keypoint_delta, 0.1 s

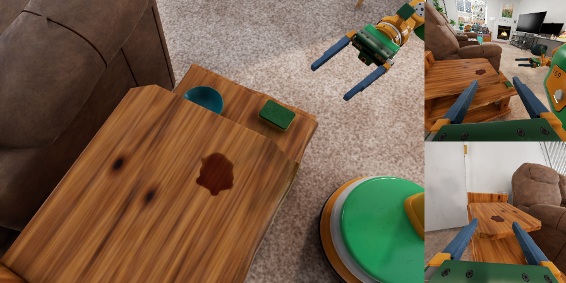R 220 584 393, -79 11 -61, -61 -1 79, 80. L 300 484 -4, -57 26 78, 76 -18 62, 80. Camera 1316, -4 91 41, 100 4 0

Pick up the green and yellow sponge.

R501521500500500499500500499 L500521500500500500500500500
